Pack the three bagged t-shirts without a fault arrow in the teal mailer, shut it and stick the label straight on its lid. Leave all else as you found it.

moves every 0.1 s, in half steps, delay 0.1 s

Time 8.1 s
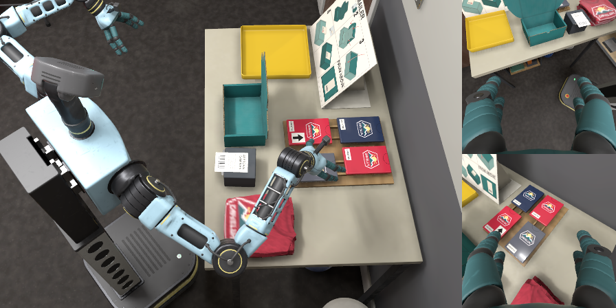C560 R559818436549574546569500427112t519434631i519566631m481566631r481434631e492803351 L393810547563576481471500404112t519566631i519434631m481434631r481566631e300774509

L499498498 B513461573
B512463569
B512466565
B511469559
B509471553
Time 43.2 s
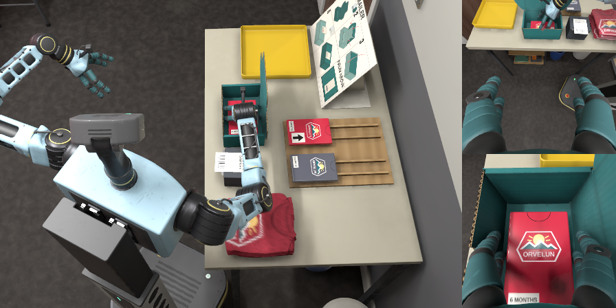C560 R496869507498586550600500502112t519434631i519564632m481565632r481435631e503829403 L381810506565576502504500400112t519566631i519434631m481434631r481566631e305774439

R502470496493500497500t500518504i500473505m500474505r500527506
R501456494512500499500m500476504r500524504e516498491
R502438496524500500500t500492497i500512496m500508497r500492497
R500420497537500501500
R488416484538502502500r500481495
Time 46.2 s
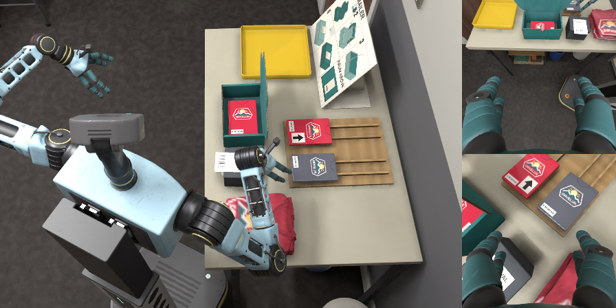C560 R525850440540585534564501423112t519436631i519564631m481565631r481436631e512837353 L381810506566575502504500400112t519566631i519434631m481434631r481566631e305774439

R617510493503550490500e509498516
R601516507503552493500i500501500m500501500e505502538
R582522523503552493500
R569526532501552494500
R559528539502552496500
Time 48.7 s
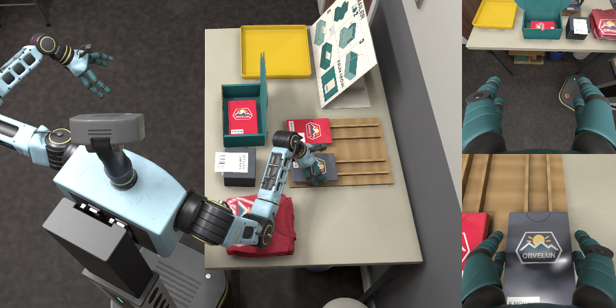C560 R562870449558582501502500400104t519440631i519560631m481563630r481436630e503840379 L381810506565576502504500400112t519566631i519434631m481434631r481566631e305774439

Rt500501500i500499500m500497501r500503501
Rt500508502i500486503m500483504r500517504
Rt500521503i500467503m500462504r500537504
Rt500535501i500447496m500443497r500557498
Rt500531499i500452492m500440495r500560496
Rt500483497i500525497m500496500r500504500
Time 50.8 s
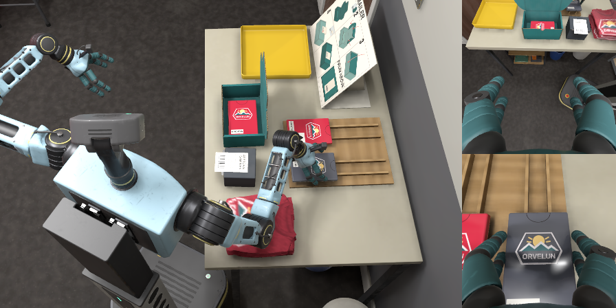C560 R561866449558582501502500400098t519443631i519557631m481561630r481438630e504840378 L381810506565576502504500400095t519555631i519444632m481444631r481556631e305774439

R458434471500464503500r500519504e508506453 Lt500489500i500511500m500511500r500489500
R452450468500454503500m500481504r500520504e509506440 Lt500489500i500511500m500511500r500489500
R449466470498450504500m500480503r500521503 Lt500488500i500512500m500512500r500488500
R448474471498450504500m500479503r500521503 Lt500488500i500511500m500511500r500489500
R440478474498450504500m500478503r500522503 Lt500488500i500511500m500511500r500489500
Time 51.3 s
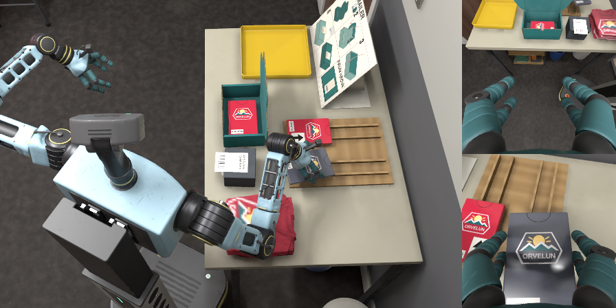C560 R552855444554583517529500404098t519443631i519557631m481561630r481439630e505842367 L381810506566575502504500400064t519539631i519459631m481459631r481541631e305774439

R429478477500450503500m500477503 Lt500488500i500512500m500512500r500488500
R410480483500452503500m500476503r500523503e492502447 Lt500488500i500512500m500512500r500488500
R388484494500456500500r500524503 Lt500495500i500512500m500512500r500488500
R370490504500464500500m500475503r500525503 Lt500495500i500506500m500506500r500494500
R360496514500474500500m500474503r500526503 Lt500496500i500506500m500506500r500494500
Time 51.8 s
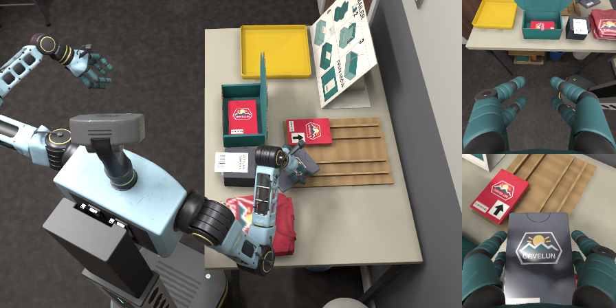C560 R535850441545583533559500419098t519443631i519557631m481561630r481439630e502843357 L381810506566576502504500400033t519524631i519475631m481475631r481525631e305774439

R356498521502478499500m500473503e468514513 Lt500495499i500506499m500506499r500494499
R356500526503480500500r500527503e469514525 Lt500487495i500520493m500520493r500480493
R362500537503478500500m500472503r500528503e471512535 Lt500499500i500502500m500502500r500498500
R371500553503472500500m500471502r500529502e473510551 Lt500503501
R387498575503464500500e477506565
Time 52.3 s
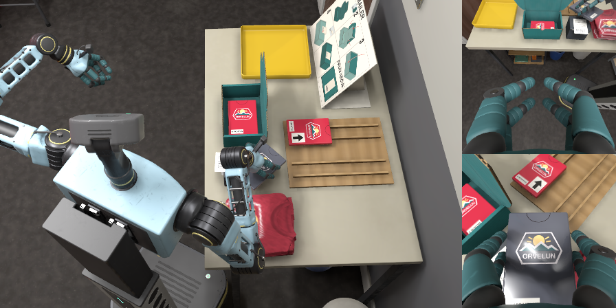C560 R506850447540582540571500430098t519443631i519557631m481561630r481439630e496846362 L381810506565576502504500400013t519515629i519486629m481486629r481514629e305774439

R408498595504456499500m500470502r500530502e486500574
R427498608504450499500m500469502r500531502e494494578
R439498614504448499500e500488579
R446496617504448502500m500468502r500532502e502484579
R448496617504448502500m500467502r500533502
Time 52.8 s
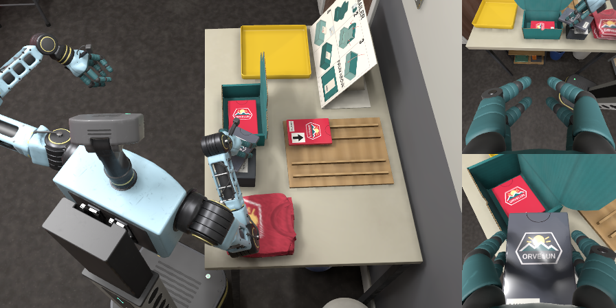C560 R488850468527581552589499455098t519443631i519557631m481561630r481439630e494844378 L381810506565576502504500400023t519520631i519481631m481481631r481519631e305774439

R461496621504448502500
R479500625503448500500m500466502r500534502
R513502626503452500500m500465502r500535502
R550504619501460502500r500536502
R575506602500468503500m500464502
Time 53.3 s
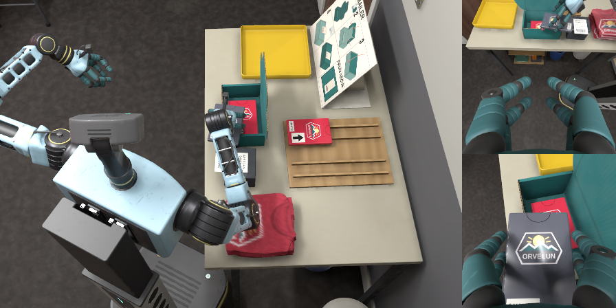C560 R483851494507581558599499488098t519443631i519557631m481560630r481439630e496837395 L381810506565576502504500400023t519520631i519481631m481480631r481519631e305774439

R580506581500478503500m500463502r500537502
R564504555501486502500r500538502e528460539
R538500529500492500500m500462502e518474522
Rr500539502
Rm500461501r500540502
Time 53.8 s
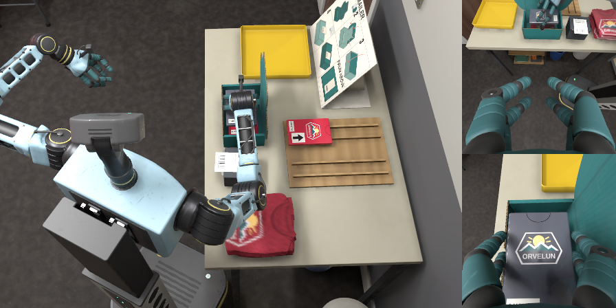C560 R496852508499582557600500502098t519443631i519557631m481560630r481439630e500830403 L381810506565576502504500400023t519520631i519481631m481480631r481519631e305774439

Rm500460501
Rm500459501r500541501
Rr500542501
Rm500458501
Rr500543501
Rm500457501 L502498496
Rm500456501r500544501
Rm500456500r500545500
Rm500455500
Rm500454500r500546500
Rr500547500
R500504497m500453500
R500536497
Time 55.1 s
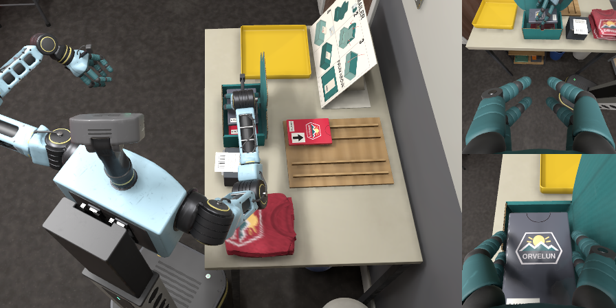C560 R496852508499582557600500502098t519443631i519557631m481560630r481440630e500830403 L381810506566576502504500400023t519520631i519481631m481480631r481519631e305774439

R500572497
R499584496
R499574496
R499546496
R499524496
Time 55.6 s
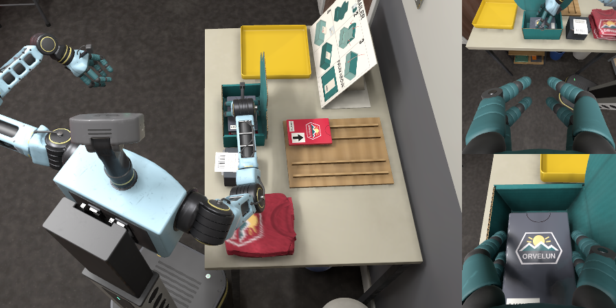C560 R496866508499582557600500502098t519443631i519557631m481560630r481440630e498833401 L381810506566576502504500400023t519520631i519481631m481480631r481519631e305774439

hold
hold
hold
Rt500494500i500506500m500503501r500497501
Rt500491500i500509500m500507501r500493501
Rm500507501r500493501
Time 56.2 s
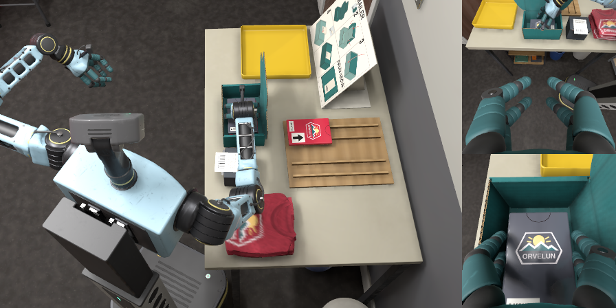C560 R496867508499582557600500502104t519440631i519560631m481562631r481438631e498833400 L381810506566576502504500400023t519520631i519481631m481480631r481519631e305774439

Rm500505500r500494500
Rm500502500
Rt500498499r500495498
Rm500502499
Rr500494497
Rm500502498
R500498500498498501500m500503498r500494497
R500496500486500500500r500494497
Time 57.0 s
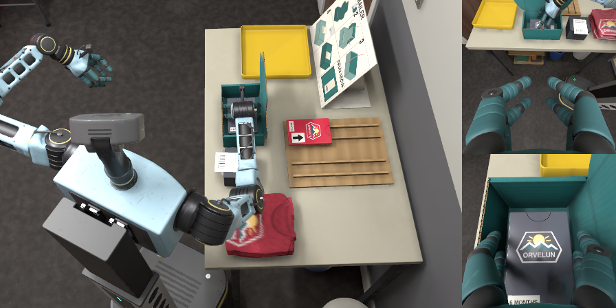C560 R496867508499582557600500502112t519434631i519565631m481565632r481435632e498833400 L381810506566576502504500400023t519520631i519481631m481480631r481519631e305774439

R500492500473500500500i500502499
R500490500460500499500r500494496
R500488500458500500500t500501500i500501499m500501499r500498498
R500482497468500500500t500507502i500492502m500492502r500508502
R500476497t500512503i500483504m500483504r500518504
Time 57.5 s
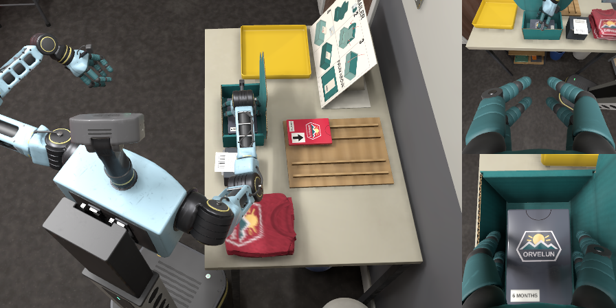C560 R496866508499592538600500502112t518435631i519565631m481565631r481435631e496824411 L381810506565576502504500400023t519520631i519481631m481480631r481519631e305774439

R501464494503500500500t500499500i500501500m500501500r500501500
R501452494517500500500t500502498i500500498m500504498
R500434490530498501500t500507498i500496497m500508497
R497418482537496501500i500493498e529534450
R485416454531488502500t500511499i500491499
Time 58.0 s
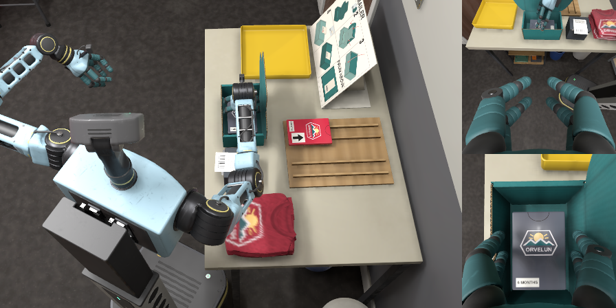C560 R495857507499590544600500503094t519445631i519556632m481563631r481438632e499827407 L381810506566575502504500400023t519520631i519481631m481480631r481519631e305774439

R473424421521478502500t500511500i500489500
R464432398511470502500t500512500i500489500r500499500
R460438389507466503500t500513500i500488500
R459440387504466502500t500512500i500489500
R458440385504466502500t500512500i500489500
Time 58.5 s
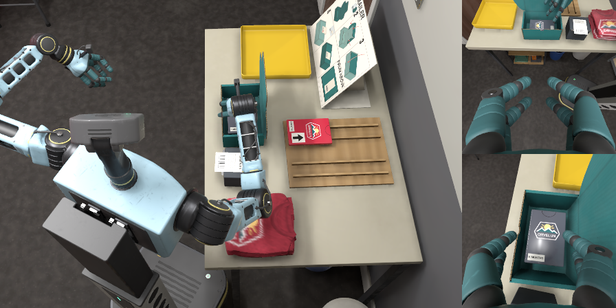C560 R489842491489583555598500519062t519463631i519541631m481564631r481436631e505834393 L381810506566575502504500400023t519520631i519481631m481480631r481520631e305774439

R459440384503464500500t500512500i500488500
R461440386501466502500t500512500i500488500
R464448398501468502500t500505500i500488500e521502463
R470456416501474502500t500504500i500494500e527494469
R482472447501482502500t500502500i500494500e525492480
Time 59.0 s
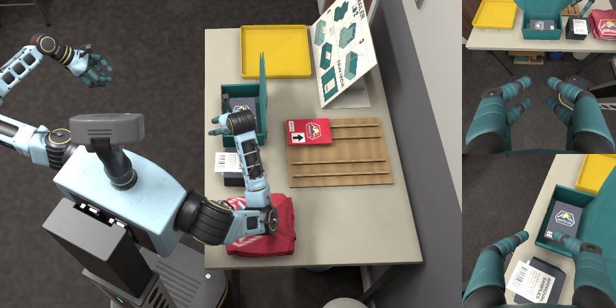C560 R481830469477581554591499541030t519478631i519525631m481564631r481436631e509836383 L381810506566575502504500400023t519520631i519481631m481480631r481520631e305774439

R489486471t500508498i500489497m500486504r500513504
Rt500501500i500497500m500495500r500504500
R499498496m500489499r500510499
Ri500503501m500493498r500506498
Rm500491499r500508498
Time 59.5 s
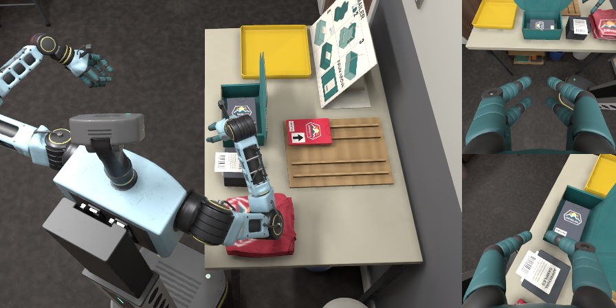C560 R479827464473581553589500546022t519481631i519519631m481555632r481444632e511835382 L381810506566576502504500400023t519520631i519481631m481480631r481519631e305774439

Rm500489500r500510499
Rm500488500r500511500
Rm500488500r500512500
Rm500489500r500512500
Rm500488500r500512500
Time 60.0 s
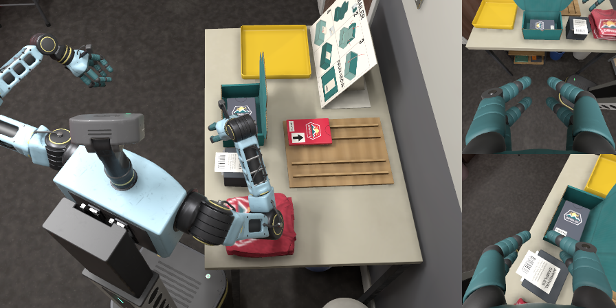C560 R479827464473581552589500546024t519480631i519520631m481539631r481459631e511835382 L381810506566576502504500400023t519520631i519481631m481480631r481520631e305774439

Rm500488500r500512500
Rm500488500r500512500
Rm500489500r500512500
Rt500509497i500485495m500486496r500514497
Rt500499500i500500499m500496500r500504500 B500501499
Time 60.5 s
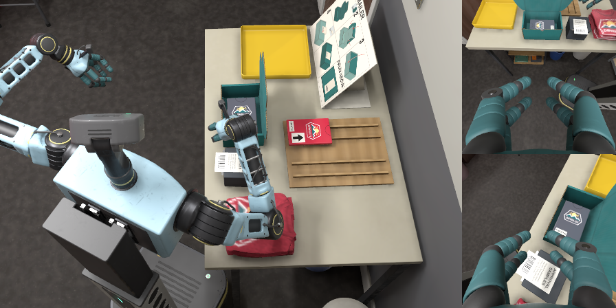C560 R479827464473581552589500546023t519480631i519520631m481523631r481476631e511835382 L381810506566576502504500400023t519520631i519481631m481480631r481519631e305774439

Rt500498500i500502500m500499500r500502500 B501506494
Ri500507502 B502512487
B503519480
B504525474
B506531467
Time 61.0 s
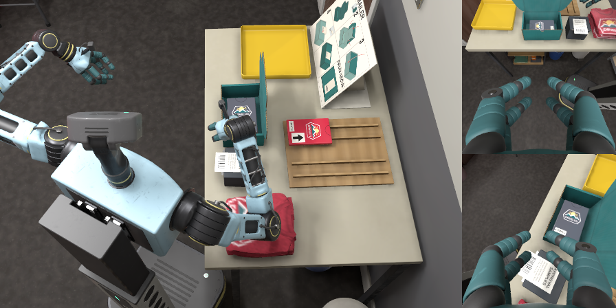C560 R479827464475581554591500542023t519480631i519519631m481520631r481480631e505835381 L382810510565576500499500400023t519520631i519481631m481480631r481520631e302774450

B507537461
B508542456
L499500498 B509546451
B510551446
B511555442
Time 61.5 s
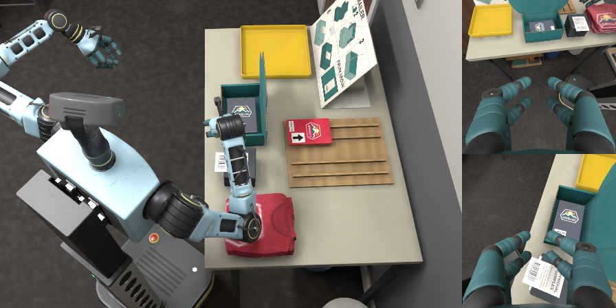C560 R475827468484581557596500527024t519480631i519520631m481520631r481480631e487835381 L387810528565576489483500401023t519520631i519481631m481480631r481520631e299774483

B512558438
B513561435
B514563433
B514564431
B514565430
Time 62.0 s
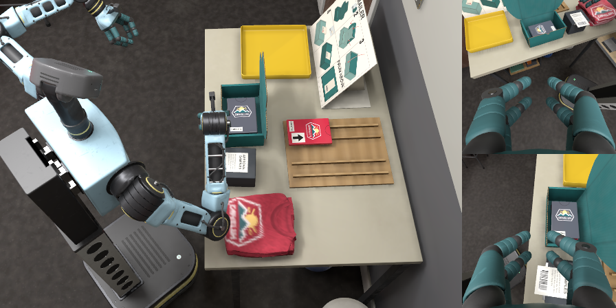C560 R471827473498581559600500504024t519480631i519520631m481520631r481480631e462835386 L400810553560576474460500408023t519520631i519481631m481480631r481520631e305774531

B514566430
B514566431
B514565431
B513563433
B513560436
